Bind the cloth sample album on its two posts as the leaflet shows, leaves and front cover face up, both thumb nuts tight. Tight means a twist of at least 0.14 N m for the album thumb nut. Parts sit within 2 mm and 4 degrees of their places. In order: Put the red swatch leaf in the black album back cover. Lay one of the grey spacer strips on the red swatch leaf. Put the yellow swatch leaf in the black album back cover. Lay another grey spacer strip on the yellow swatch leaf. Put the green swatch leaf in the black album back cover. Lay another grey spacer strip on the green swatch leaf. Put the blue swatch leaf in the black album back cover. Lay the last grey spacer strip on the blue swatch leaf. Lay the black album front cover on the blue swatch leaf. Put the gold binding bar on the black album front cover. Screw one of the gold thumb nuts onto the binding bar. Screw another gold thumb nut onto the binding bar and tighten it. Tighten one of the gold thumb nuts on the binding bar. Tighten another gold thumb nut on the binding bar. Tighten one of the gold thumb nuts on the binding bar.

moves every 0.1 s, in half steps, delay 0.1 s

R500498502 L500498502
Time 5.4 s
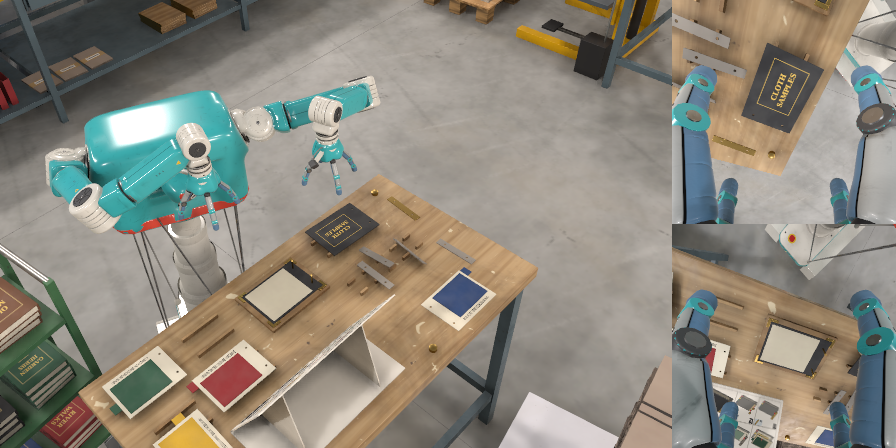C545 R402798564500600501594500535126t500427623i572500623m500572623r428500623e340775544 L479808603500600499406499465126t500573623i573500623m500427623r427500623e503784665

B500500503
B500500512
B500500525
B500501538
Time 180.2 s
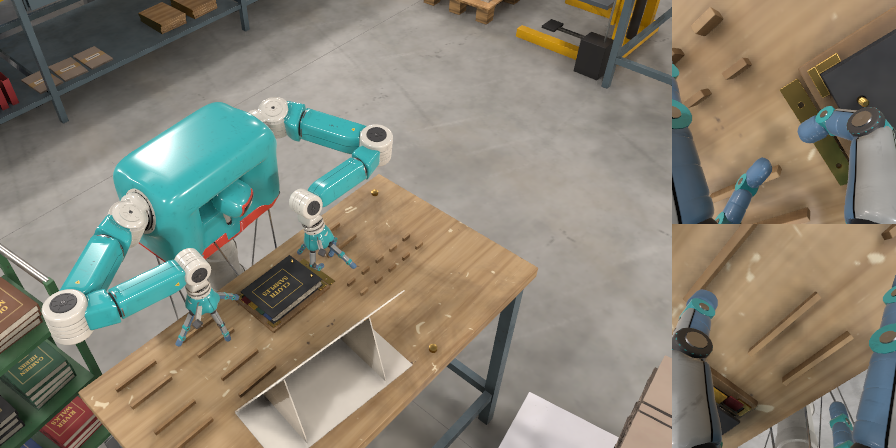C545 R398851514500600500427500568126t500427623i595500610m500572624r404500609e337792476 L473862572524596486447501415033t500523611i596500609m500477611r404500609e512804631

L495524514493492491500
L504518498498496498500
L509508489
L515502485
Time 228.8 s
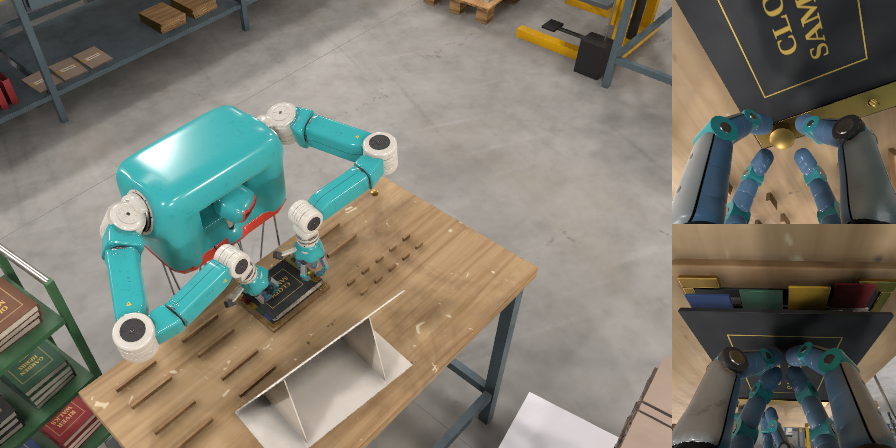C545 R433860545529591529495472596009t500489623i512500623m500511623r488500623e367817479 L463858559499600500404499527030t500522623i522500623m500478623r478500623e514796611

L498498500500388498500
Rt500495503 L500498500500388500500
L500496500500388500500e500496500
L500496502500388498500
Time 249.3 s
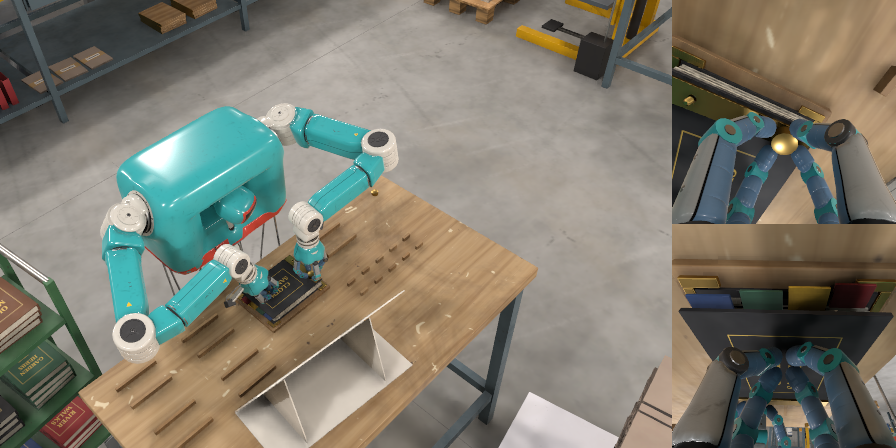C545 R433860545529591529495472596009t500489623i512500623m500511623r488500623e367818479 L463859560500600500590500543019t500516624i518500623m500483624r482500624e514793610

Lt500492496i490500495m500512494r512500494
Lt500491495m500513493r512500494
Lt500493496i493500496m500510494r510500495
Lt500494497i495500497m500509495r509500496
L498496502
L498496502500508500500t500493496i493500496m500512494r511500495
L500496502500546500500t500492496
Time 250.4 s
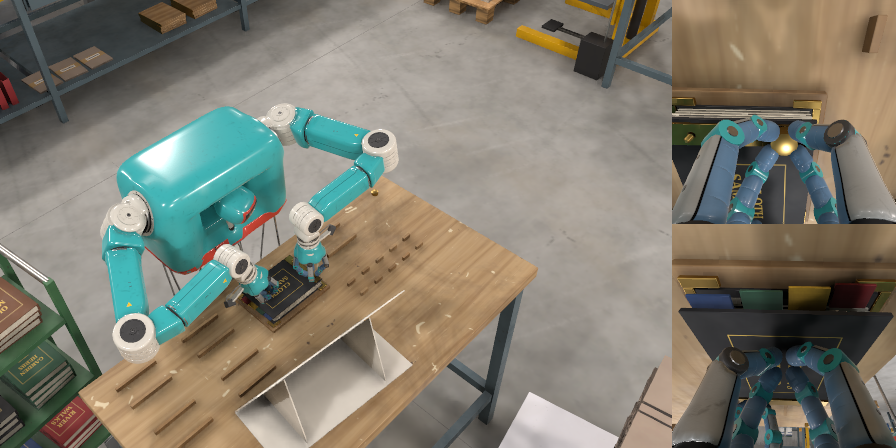C545 R433860545529591529495472596009t500489623i512500623m500511623r488500623e367818479 L463860559499600500600501490016t500514622i514500621m500484622r484500622e514794611

L498496500500618500500t500491495i491500496m500514493r513500494
L498496500500618502500t500490494i489500495m500515492r514500493
L498496500500620502500t500488494i487500494m500517491r516500492
Rt500494503 L498496500500620502500t500486492i485500491m500519489r518500490e500494500
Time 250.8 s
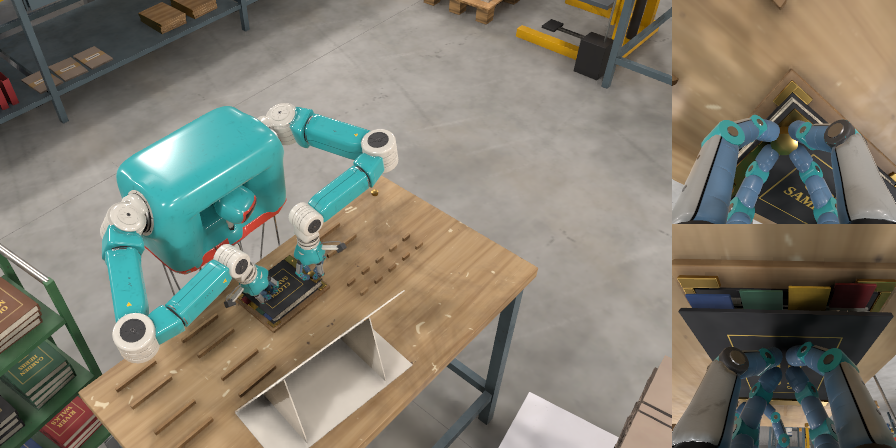C545 R433860545529591529495472596009t500489623i512500623m500511623r488500623e367817479 L463860559500600500557500418016t500515622i515500622m500485622r484500622e514793610

L498496500500618500500i484500491m500520489r519500490
L498496502500618500500r518500490
L498496502500612502500
L498496502500572502500t500488494i486500493m500518491r516500492
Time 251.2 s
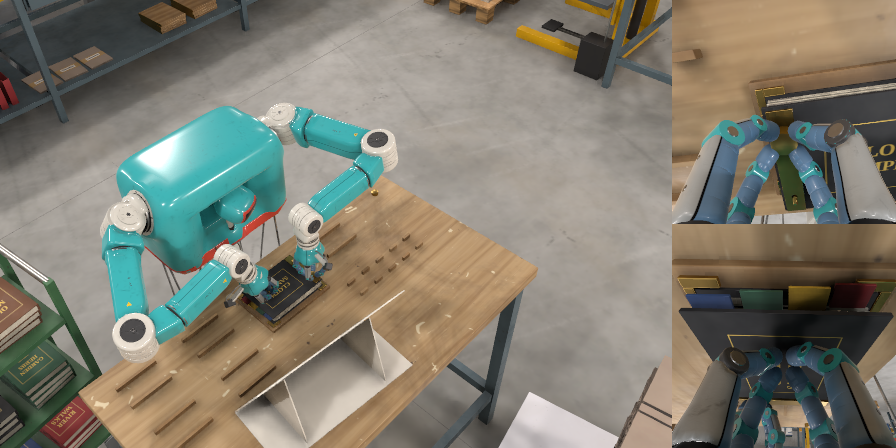C545 R433860545529591529495472596009t500489623i512500623m500511623r488500623e367817479 L463860559500600500473500404016t500514622i514500621m500485622r485500622e513793610

L498494502500530500500t500486492i485500491m500519489r518500490
L498496502500508500500
L498496502
Li485500492
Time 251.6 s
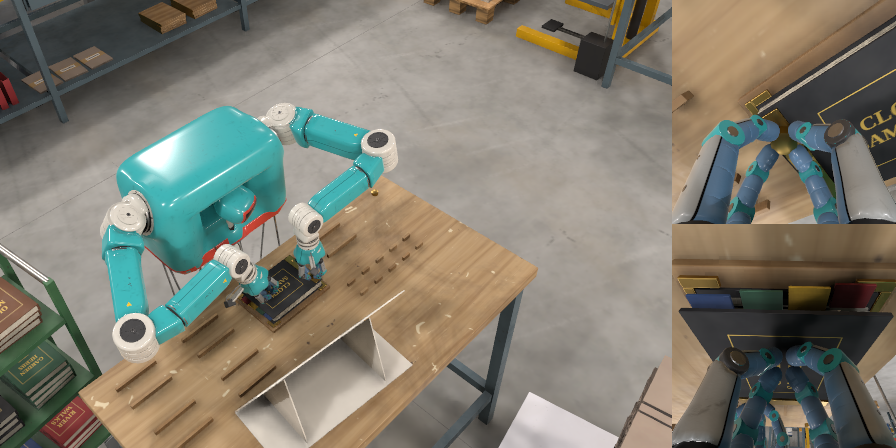C545 R433860545529591529495472596009t500489623i512500623m500511623r488500623e367817479 L463860559500600500443500418016t500514622i514500621m500485622r485500622e513793610

hold
L498496502500506500500
L498496502500542500500
Rt500493502 L498496502500582500500
L498496502500606502500e498494498
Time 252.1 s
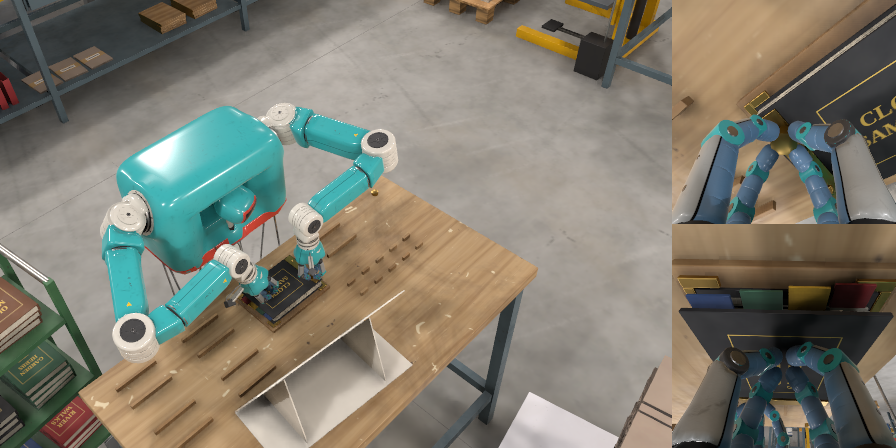C545 R433860545529591529495472596009t500489623i512500623m500511623r488500623e367817479 L463860559500600500433500426016t500514622i515500621m500485622r485500622e513793610

L498496502500612502500
L498496502500612502500
Rt500494503 L498496502500612500500t500488494i487500494m501517491r515500493
L498496502500612500500t500487493i485500492m501519489r517500491
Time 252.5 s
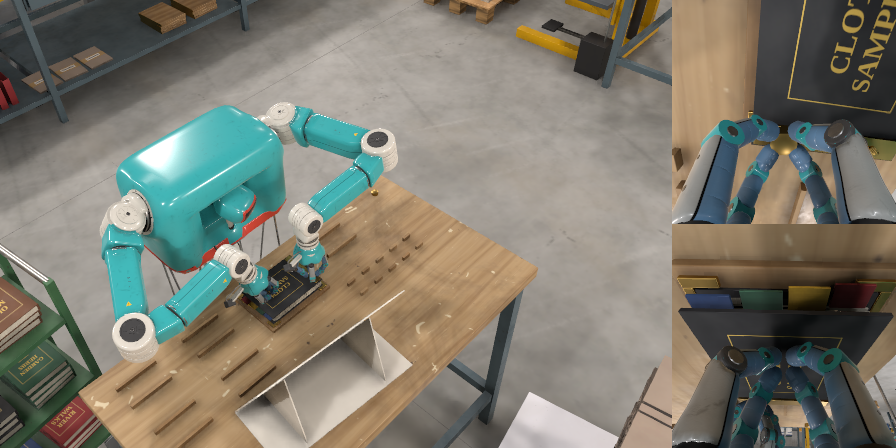C545 R433860545529591529495472596010t500488623i512500623m500511623r488500623e367817479 L463860559500600500400500496016t500514622i515500621m500485622r485500622e513793610

L498496502500606502500t500486492m501520488r518500490
Rt500495503 L498496502500570502500t500488493i487500493m501518490r516500491
L500496502500530500500t500487493i485500492m501520489r518500490
Lm501520489
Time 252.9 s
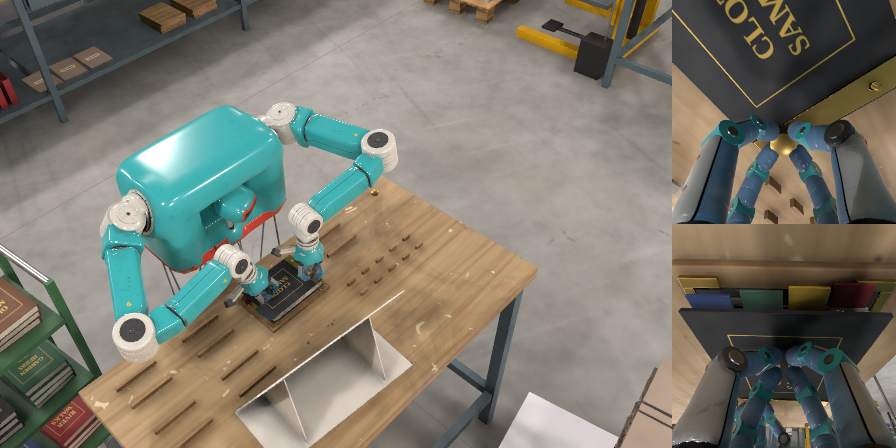C545 R433860545529591529495472596010t500488623i512500623m500511623r488500623e367817479 L462860559500600500421500561016t500514622i515500621m500484623r485500622e513793610

Lm501520489r517500491
Lm501520489
hold
L498496500500508500500
L500496500500542500500i486500493m501519489
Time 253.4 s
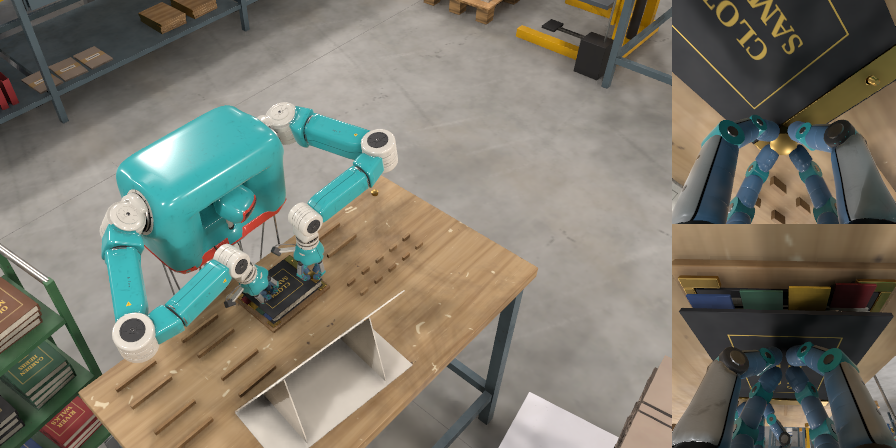C545 R433860545529591528495472596009t500488623i512500623m500511623r488500623e367817479 L463860559500600500424500565016t500514622i515500621m500484623r485500622e513793610

L500496502500578502500
L500496502500598502500m501519489e500490500
L500496500500602502500m501519489
Rt500495502 L500496500500604500500m501519489
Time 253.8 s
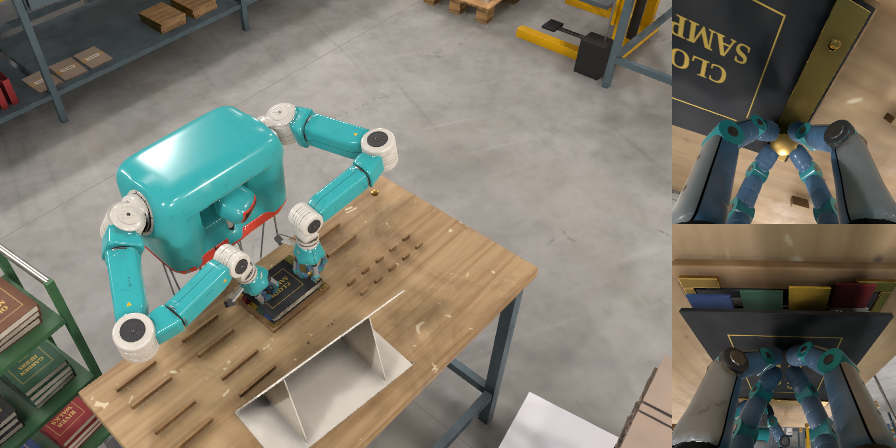C545 R433860545529591528495472596009t500488623i512500623m500511623r488500623e367817479 L463860559500600500470500595016t500514622i514500621m500484623r484500622e513792610

L500496500500606500500t500488493m501519489
L500496500500606500500m501519489r516500491
L500496500500598502500m502519490
L500496498500564502500m502519489
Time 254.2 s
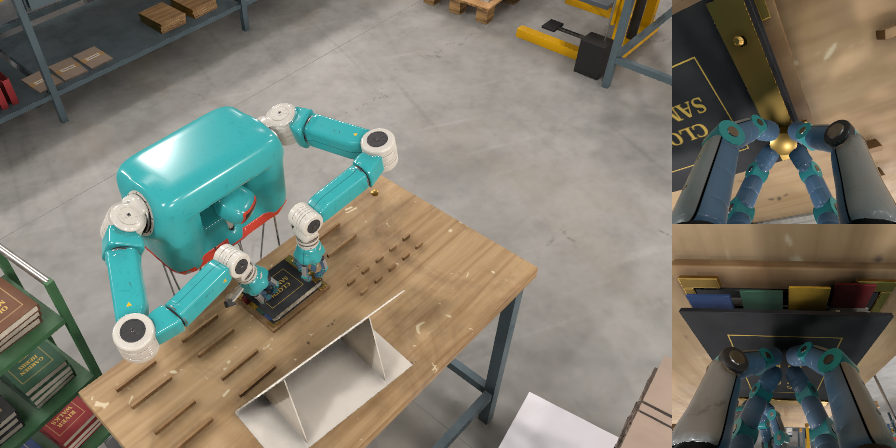C545 R433860545529591528495472596010t500488623i512500623m500511623r488500623e367817479 L463860559500600500544500590016t500514622i515500622m500484622r485500622e513792610

L500496500500528500500m502519490
Lm502519490
Li485500492m502519490
Lm502519489
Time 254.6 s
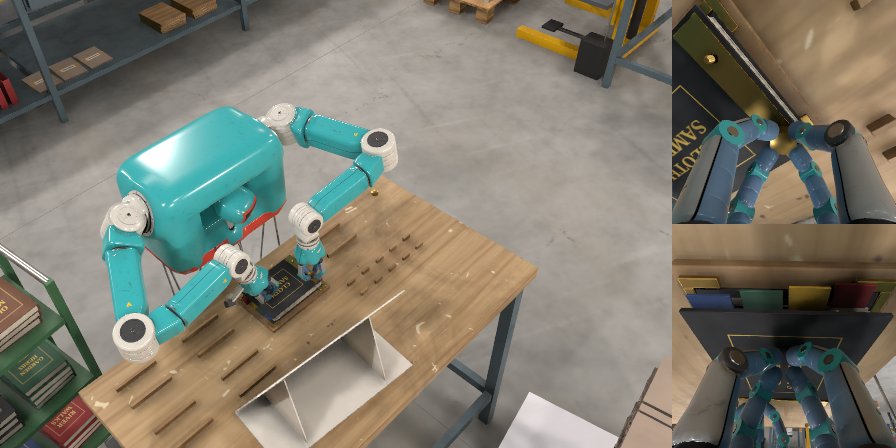C545 R433860545529591528495472596010t500488623i512500623m500511623r488500623e367817479 L463860559500600500561500579016t500514622i515500622m500484622r485500622e514793610

Lm502519489
Lt500490495i489500494m502515492r512500494
Lt500497498i496500498m501505498r504500498
Lt500501500i501500500m500499500r499500500
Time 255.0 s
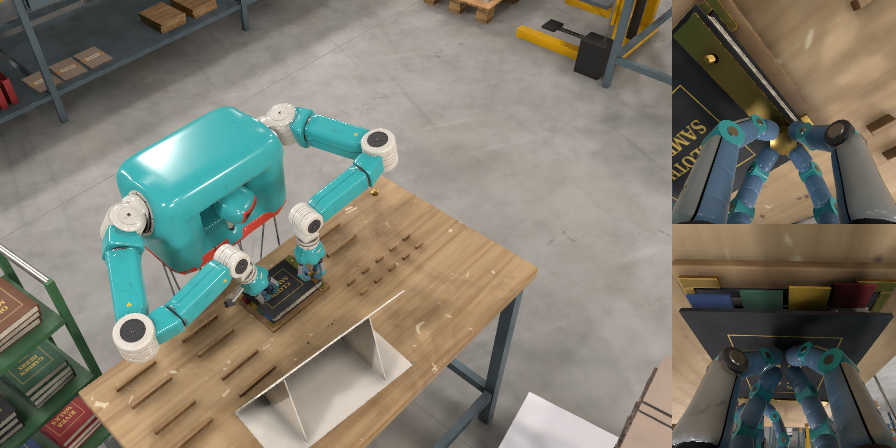C545 R433860545529591529495472596010t500488623i512500623m500511623r488500623e367817479 L463860559500600500561500579017t500515622i516500622m500484623r484500622e513793610

Lt500502500i502500500m500498500r498500500
Lt500503500i503500500m500497500r497500500
Ri506500502 Lt500503500i503500500m500496500r496500500
Rt500496502 Li503500500m500497500r497500500
Lt500503500
Ri506500503 Lt500503500i502500500m500498500r498500500
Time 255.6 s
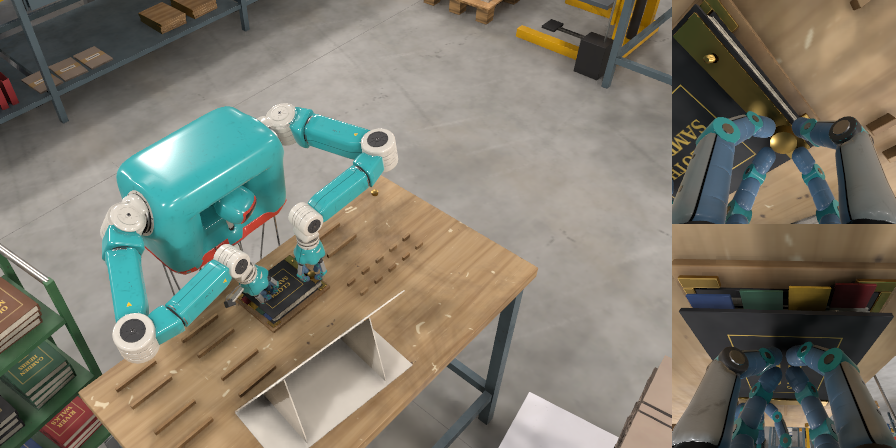C545 R433860545529591529495472596009t500488623i512500623m500511623r488500623e367817479 L463860559500600500561500579026t500519623i520500622m500480623r480500622e513793610

L498490502i502500501r498500501
L498484504500492500500
L498486504500454500500
L500492502500412500500
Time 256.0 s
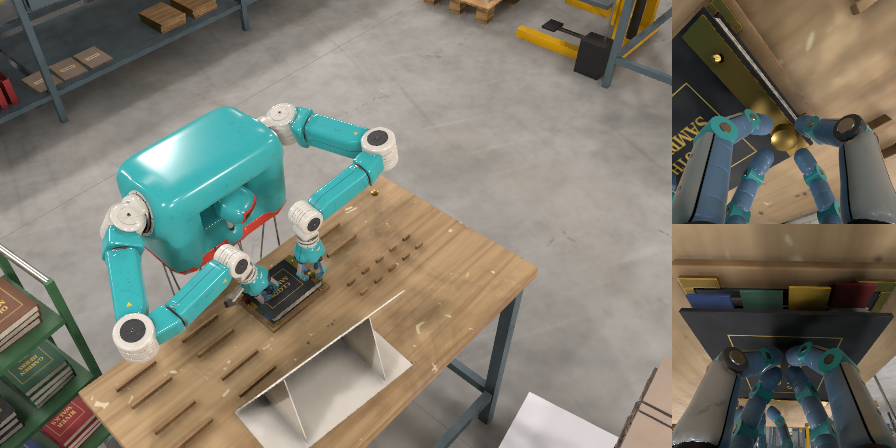C545 R433860545529591528495472596009t500488623i512500623m500511623r488500623e367817479 L463858560500600500550500587030t500522623i522500623m500478623r478500623e514792610

L500496500500390498500e500492500
L500498500500384498500
L498498500500382498500
L498498502500382500500
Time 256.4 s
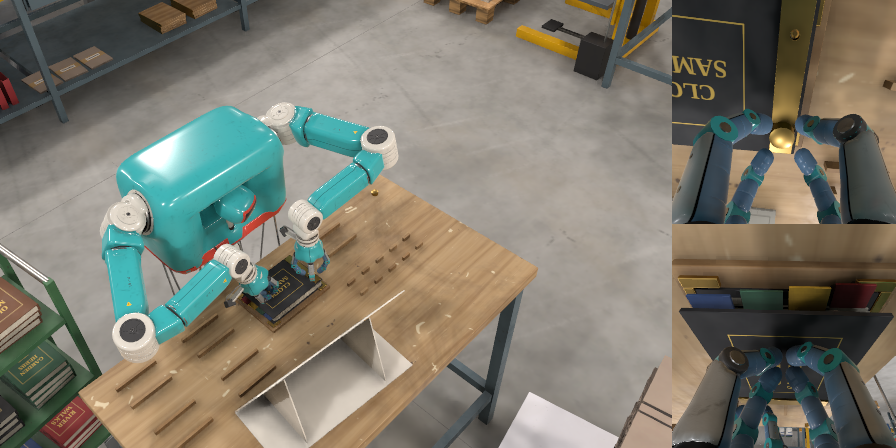C545 R433860545529591529495472596009t500489623i512500623m500511623r488500623e367817479 L463858560500600500479500598030t500522623i522500623m500478623r478500623e513791610

L500496500500382500500
L500496500500382498500
L500496500500382498500
L500496500500382498500
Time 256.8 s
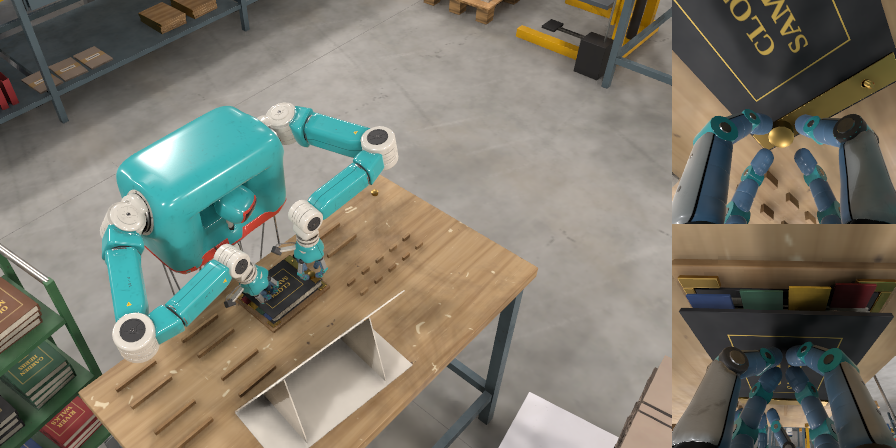C545 R433860545529591529495472596009t500489623i512500623m500511623r488500623e367817479 L463858560500600500412500547030t500522623i522500623m500478623r478500623e514791610

L500498502500382498500e498494498
L498498502500382498500
L498496500498382500500
L500496500498382500500
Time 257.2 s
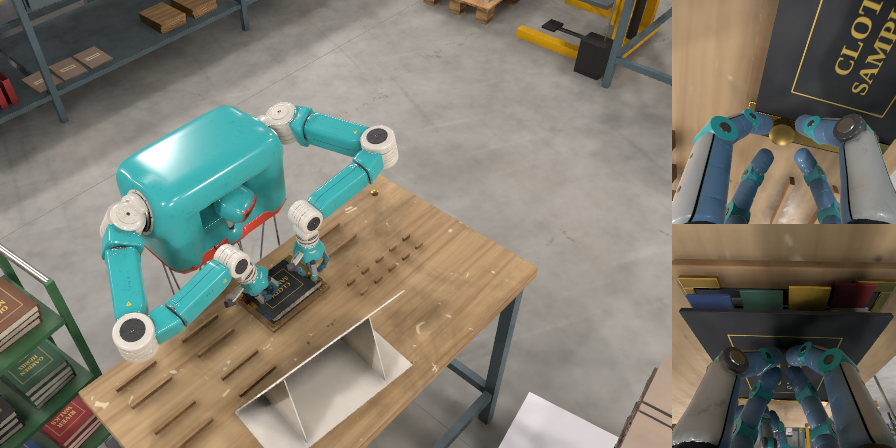C545 R433860545529591529495472596009t500489623i512500623m500511623r488500623e367817479 L463858560500600500407500463030t500522623i522500623m500478623r478500623e513790610

L500496500500382498500
L500498500502382498500
L500498500500382498500
L500498502500382498500e498492498
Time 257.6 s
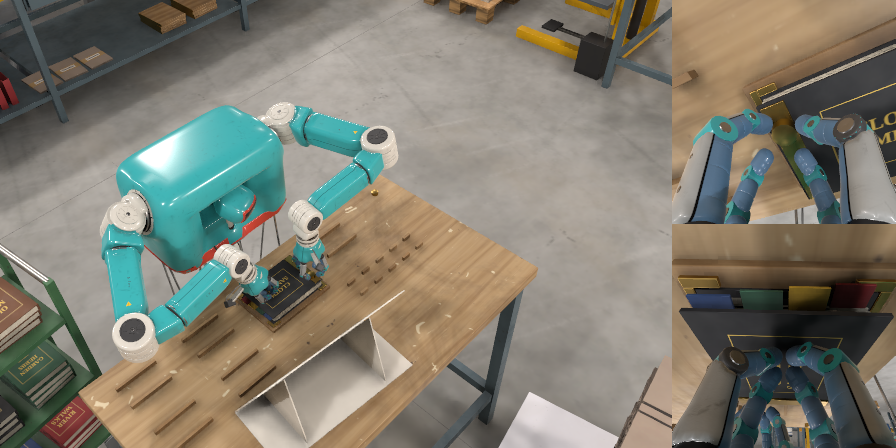C545 R433860545529591529495472596009t500489623i512500623m500511623r488500623e367817479 L463858560500600500469500405030t500522623i522500623m500478623r478500623e513790610

L498496502500382500500
L498496500500380500500
L500504500500380498500
L500508500500390498500t500497500i496500500m500503500r505500500
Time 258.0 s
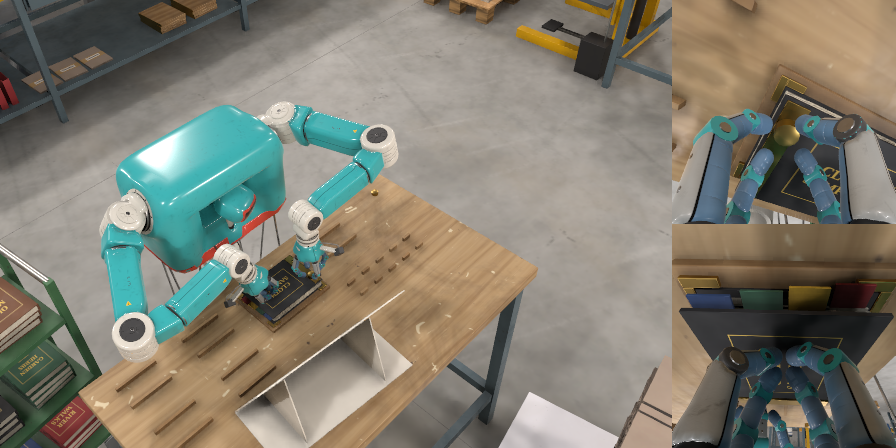C545 R433860545529591529495472596009t500489623i512500623m500511623r488500623e367817479 L463858560499600500553500415030t500522623i522500623m500478623r478500623e513789610

L500506500500428500500t500496501i495500500m500504501
L500500500500470500500i495500500r506500500
L500498500t500496500i495500500m500505500r505500500
Lt500497499i495500498m500505498r505500498
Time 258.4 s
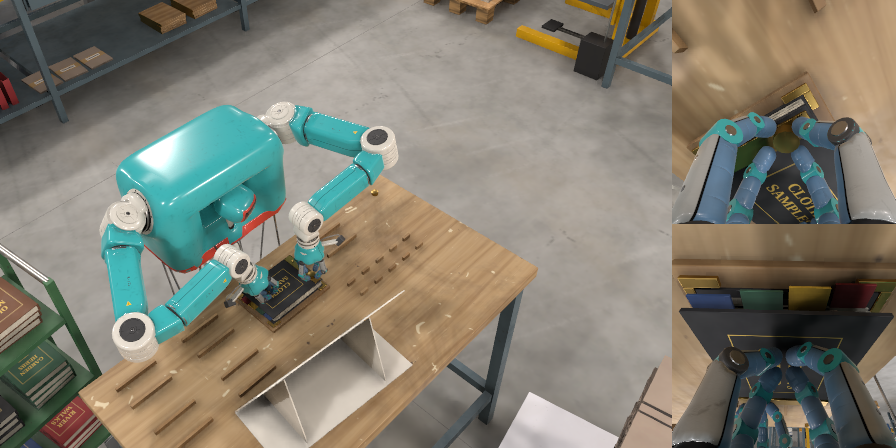C545 R433860545529591529495472596009t500489623i512500623m500511623r488500623e367817479 L463859559500600500584500446023t500518624i517500623m500481624r482500624e513791610

L500498502500500500500t500492496i489500494m500512494r512500493
Lt500492495i489500493m500511493r514500492
Lt500491495i489500494m500511494r514500492
Lt500490495i487500494m500512494r516500492
Lt500487493i483500490m500517490r521500488
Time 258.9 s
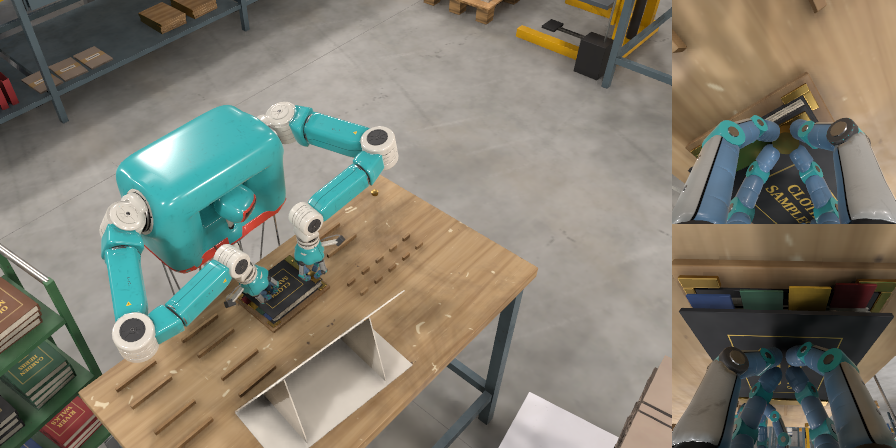C545 R433860545529591529495472596009t500489623i512500623m500511623r488500623e367817479 L463860559500600500584500446016t500516622i514500621m500486621r484500622e513791610

Lt500484491i479500487m500520488r525500485
L498496502t500481488i475500482m500525483r529500480
Lt500479487i473500481m500527481r531500478
L500496502500508500500
L500496502500542500500i473500481
L500496502500582500500
L500496502500604502500r531500477
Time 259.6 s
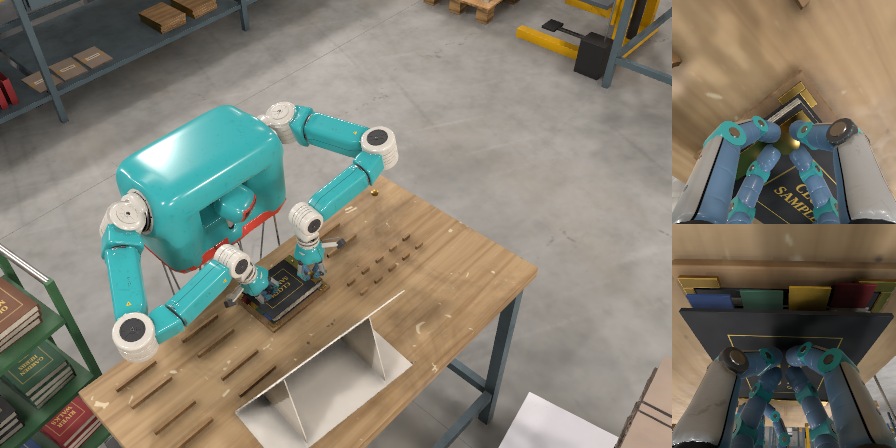C545 R433860545529591529495472596009t500489623i512500623m500511623r488500623e367817479 L463860560500600500571500430015t500515622i513500621m500487621r484500622e513791610

L500496500500610502500e500496498
L500496500500610500500
L500496500500604500500
L498498500500570500500
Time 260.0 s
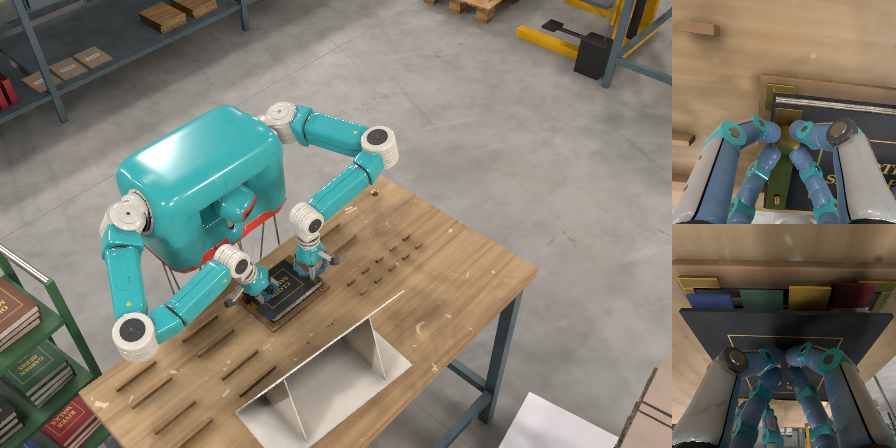C545 R433860545529591529495472596009t500489623i512500623m500511623r488500623e367817479 L463860559500600500501500400015t500515622i513500621m500487621r484500622e513791610

L498498502500530500500
L500500502500510500500t500479487m499525483
Lt500486490i474500481m500525482r527500481
Lt500485490i473500480m500526481r528500480
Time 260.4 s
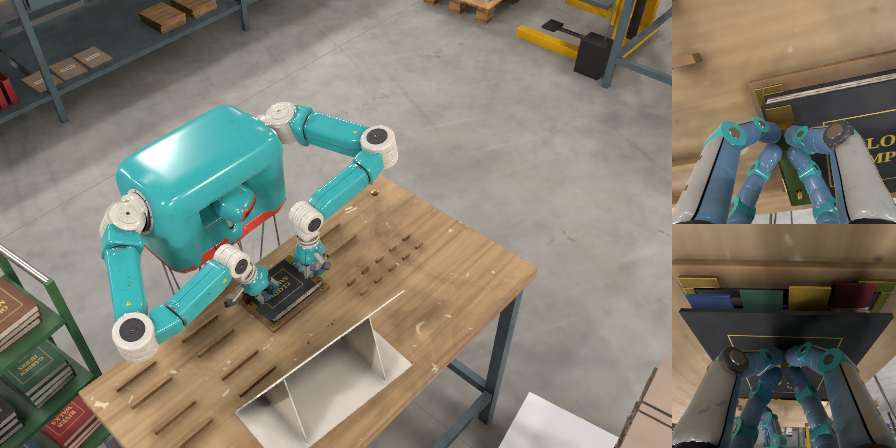C545 R433860545529591529495472596009t500489623i512500623m500511623r488500623e367817479 L463859559500600500478500403009t500510620i512500621m500488620r487500621e513790610

Rt500495503
hold
L500502502t500489493i478500485m500521486r523500485
L500498502t500500499i493500495m500506496r508500495
Rt500495502 L500494502t500510503i507500502m500493502r494500502
L498492502500496500500t500512503i510500502m500490502r491500502
L498492502500462500500t500513504i512500503m500488503r489500503
L498494500500418498500t500507502i507500502m500493502r493500502
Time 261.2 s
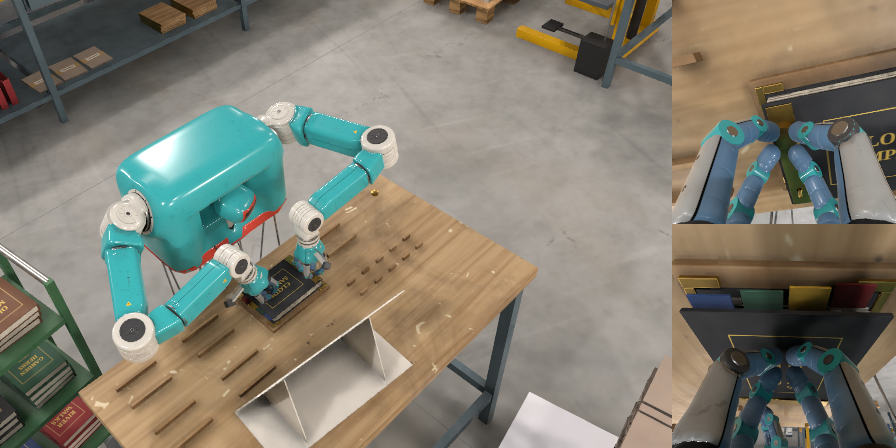C545 R433860545529591528495472596009t500489623i512500623m500511623r488500623e367817479 L463858560499600500478500402020t500518622i516500622m500484621r484500622e513790610

L500496500500392498500t500501501i502500501m500497501r498500501
L500496500500384498500e498492498
Rt500494502 L500496502500382498500
L498496500500382500500
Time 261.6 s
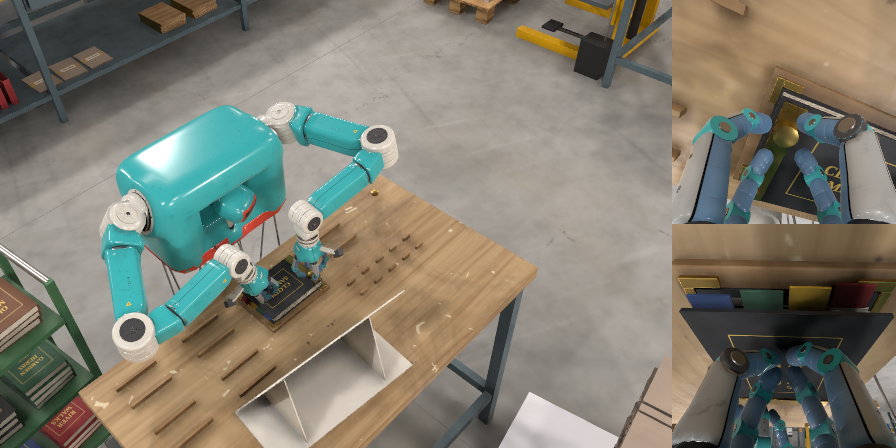C545 R433860545529591528495472596009t500489623i512500623m500511623r488500623e367817479 L463858560500600500547500412032t500523624i522500623m500477623r478500624e513789610

L498498500500382500500
L500498500500384500500
L500500500500418500500
L500504500500462500500
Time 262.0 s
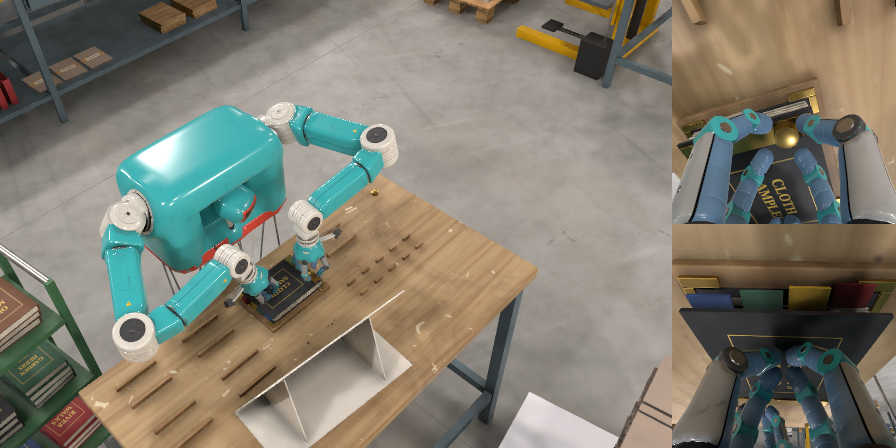C545 R433860545529591529495472596009t500489623i512500623m500511623r488500623e367817479 L463858560500600500598500479031t500523624i522500623m500477623r478500624e513789610

L500506500
L500506502
Ri507500503
hold
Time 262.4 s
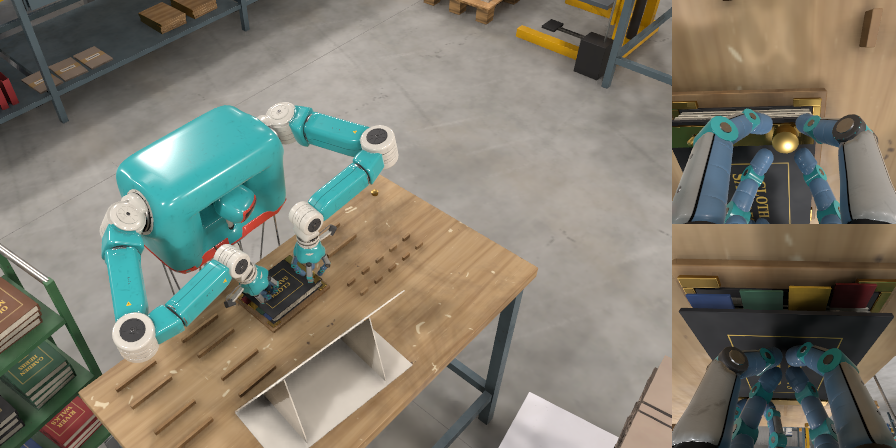C545 R433860545529591529495472596009t500489623i512500623m500511623r488500623e367817479 L463860560499600500600501496031t500523623i522500623m500477623r478500624e513790610

L498498500
hold
hold
hold
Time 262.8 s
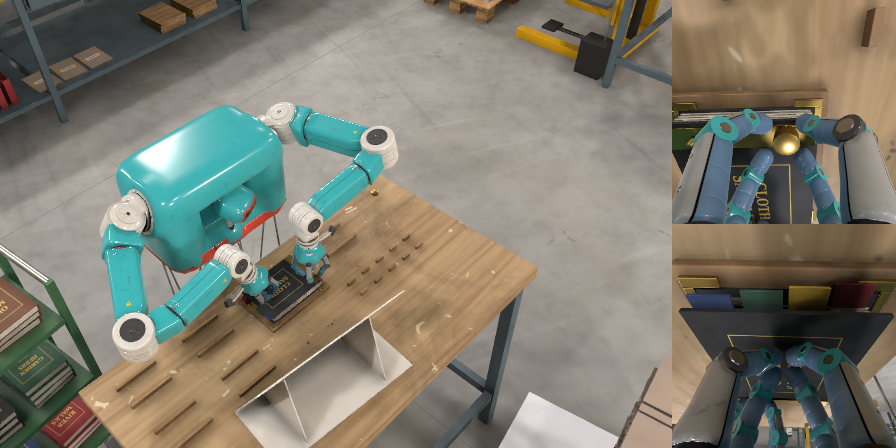C545 R433860545529591529495472596009t500488623i512500623m500511623r488500623e367817479 L463860560499600500600501495031t500523623i522500623m500477623r478500624e513790610

L500496500t500494500i494500500m500505500r506500500
Rt500495503
Lt500494500i494500500m500505500r506500500
L500498500t500496500i496500500m500505500r502500499
Lt500496498i495500498m500504498r507500497
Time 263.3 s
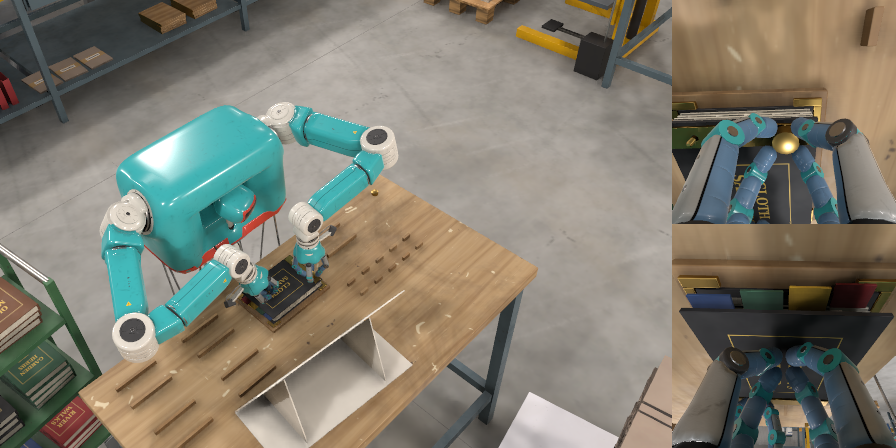C545 R433860545529591529495472596009t500489623i512500623m500511623r488500623e367817479 L463860559499600500600501495021t500517624i517500624m500482623r481500625e513790610

Lt500493496i491500495m500508496r512500494
Lt500496497i496500497m500503498r508500496
Lt500494497i493500496m500505497r512500495
Lt500491496i488500494m500510495r517500492
Lt500486493i482500490m500516491r523500488
Rt500494502i507500502 Lt500485492i481500489m500517490r524500486
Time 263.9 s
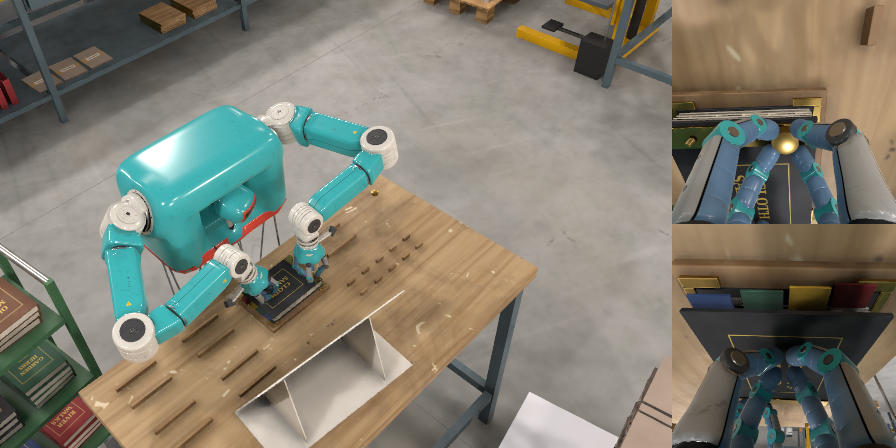C545 R433860545529591528495472596009t500489623i512500623m500511623r488500623e367817479 L463860559499600499600501495017t500516623i515500622m500485622r483500623e513790610

L500498500t500488494i485500492m500514493r517500491
Lt500491495i489500494m500510495r514500493
Ri507500503 Lr513500493
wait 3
Li488500494m500511495r515500493
hold
hold
L502498500500546500500
Rt500494503 L502498500500592500500e496494496
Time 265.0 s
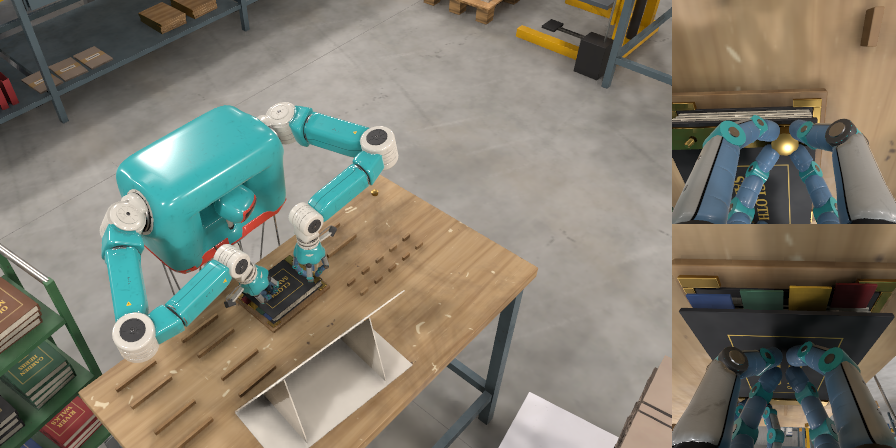C545 R433860545529591529495472596009t500489623i512500623m500511623r488500623e367817479 L463860559499600500600501492017t500515622i514500622m500485622r484500623e513790610

L502498500500612500500t500490495i486500493m501513493r517500491
L500498500500610500500t500489495i484500492m501516492r519500490
Ri507500504 L500496500500574500500t500491496i487500493m501514493r517500491
L498496502500532500500t500490495i485500492m501516491r519500489
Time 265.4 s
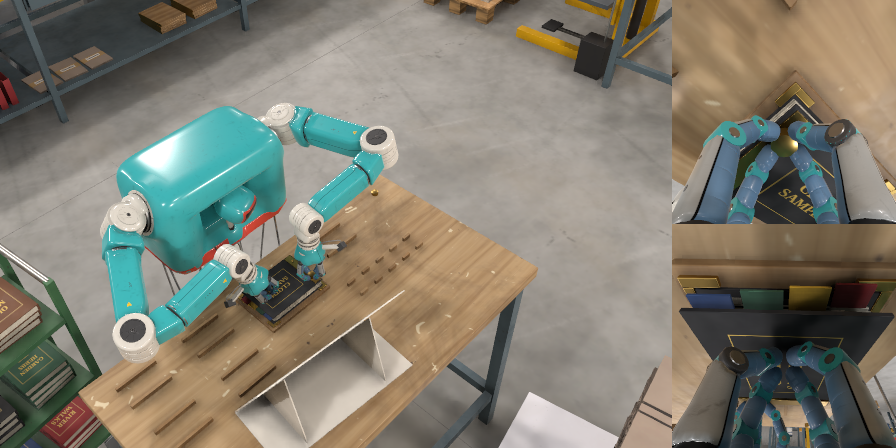C545 R433860545529591529495472596009t500489623i512500623m500511623r488500623e367817479 L463860559500600500566500425016t500514622i514500622m500484622r484500623e513790610

Lt500489494i483500490m501518490r520500488
Ri507500503 Lm501518490
Li484500491m501518490
Lt500490495m501517491
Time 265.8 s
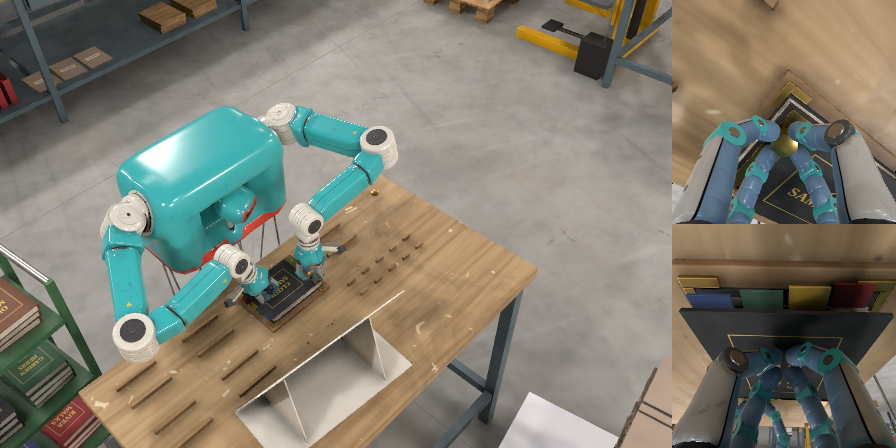C545 R433860545529591529495472596009t500489623i512500623m500511623r488500623e367817479 L463860559500600500561500421016t500514622i514500622m500484622r484500623e513790610

Lt500488493i481500489m501521488r523499486
Lt500484490i476500484m501526483r528499481
L498496502500508500500t500483490i475499483m501527482r529499480
L498496502500546502500m501527482r529499479
